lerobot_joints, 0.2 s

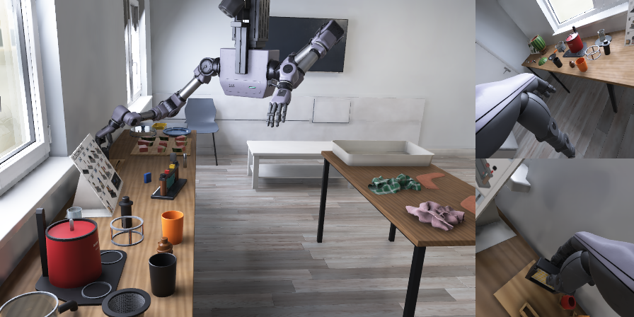R joints 6 43 81 18 -60 42, 484 -627 134, 0 0 -100, 74 -67 0, 13, tips 14 31 124, 21 59 126, 5 59 125, -12 41 58, -27 38 53. L joints -25 133 126 52 -26 87, 517 347 406, 0 0 -100, -100 0 0, 96, tips 15 12 123, 26 -105 124, 5 -106 125, -16 -106 122, -40 -102 103. Torso joints 774. Base. Camera 2163 918 743, -88 -39 -28, -42 91 3
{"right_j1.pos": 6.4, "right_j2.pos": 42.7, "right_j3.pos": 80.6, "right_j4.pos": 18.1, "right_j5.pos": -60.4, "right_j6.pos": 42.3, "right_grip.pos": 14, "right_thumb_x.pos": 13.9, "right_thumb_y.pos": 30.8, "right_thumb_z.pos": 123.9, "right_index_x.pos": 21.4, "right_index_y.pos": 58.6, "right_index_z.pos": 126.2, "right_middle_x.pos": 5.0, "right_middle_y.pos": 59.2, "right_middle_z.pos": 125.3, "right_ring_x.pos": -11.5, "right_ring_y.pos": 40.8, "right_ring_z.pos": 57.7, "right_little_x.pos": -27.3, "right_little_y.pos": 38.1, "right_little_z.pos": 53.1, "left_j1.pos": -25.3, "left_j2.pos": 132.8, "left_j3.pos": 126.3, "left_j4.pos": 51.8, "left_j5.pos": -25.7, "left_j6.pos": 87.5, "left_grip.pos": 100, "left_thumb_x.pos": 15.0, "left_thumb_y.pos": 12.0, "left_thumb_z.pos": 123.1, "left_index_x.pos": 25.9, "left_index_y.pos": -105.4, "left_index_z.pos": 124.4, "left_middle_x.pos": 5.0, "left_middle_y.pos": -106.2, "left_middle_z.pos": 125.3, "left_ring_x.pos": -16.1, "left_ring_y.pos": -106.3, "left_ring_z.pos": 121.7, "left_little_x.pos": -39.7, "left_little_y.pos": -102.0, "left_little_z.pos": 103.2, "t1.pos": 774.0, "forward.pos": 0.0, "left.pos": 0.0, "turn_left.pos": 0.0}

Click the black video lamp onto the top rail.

{"right_j1.pos": -0.3, "right_j2.pos": 47.8, "right_j3.pos": 88.8, "right_j4.pos": 30.2, "right_j5.pos": -56.2, "right_j6.pos": 30.3, "right_grip.pos": 0, "right_thumb_x.pos": 22.1, "right_thumb_y.pos": 78.1, "right_thumb_z.pos": 95.4, "right_index_x.pos": 19.4, "right_index_y.pos": 29.9, "right_index_z.pos": 111.7, "right_middle_x.pos": 5.0, "right_middle_y.pos": 35.4, "right_middle_z.pos": 111.0, "right_ring_x.pos": -11.5, "right_ring_y.pos": 41.2, "right_ring_z.pos": 56.9, "right_little_x.pos": -27.2, "right_little_y.pos": 38.9, "right_little_z.pos": 52.1, "left_j1.pos": -25.3, "left_j2.pos": 132.8, "left_j3.pos": 126.3, "left_j4.pos": 51.7, "left_j5.pos": -25.7, "left_j6.pos": 87.6, "left_grip.pos": 100, "left_thumb_x.pos": 15.0, "left_thumb_y.pos": 12.0, "left_thumb_z.pos": 123.1, "left_index_x.pos": 25.9, "left_index_y.pos": -105.4, "left_index_z.pos": 124.4, "left_middle_x.pos": 5.0, "left_middle_y.pos": -106.2, "left_middle_z.pos": 125.3, "left_ring_x.pos": -16.1, "left_ring_y.pos": -106.3, "left_ring_z.pos": 121.7, "left_little_x.pos": -39.7, "left_little_y.pos": -102.0, "left_little_z.pos": 103.2, "t1.pos": 774.1, "forward.pos": 0.0, "left.pos": 0.0, "turn_left.pos": 0.0}
